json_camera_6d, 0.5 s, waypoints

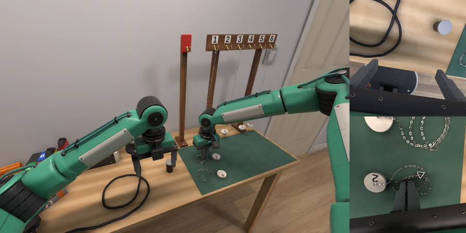R 140 188 713, -1 87 49, -94 17 -31, 2. L -61 170 500, 0 87 49, 94 -17 30, 110. Camera 526, 0 -87 -49
{"right": {"position": [0.140, 0.188, 0.713], "rotation": [0.350, 0.463, -0.814, -0.937, 0.168, -0.307], "gripper": 0.002}, "left": {"position": [-0.061, 0.170, 0.500], "rotation": [-0.346, -0.459, 0.818, 0.938, -0.168, 0.302], "gripper": 0.110}}

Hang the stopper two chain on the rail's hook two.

{"right": {"position": [0.129, 0.137, 0.661], "rotation": [0.349, 0.465, -0.814, -0.937, 0.170, -0.305], "gripper": 0.004}, "left": {"position": [-0.062, 0.170, 0.500], "rotation": [-0.346, -0.458, 0.819, 0.938, -0.168, 0.302], "gripper": 0.110}}
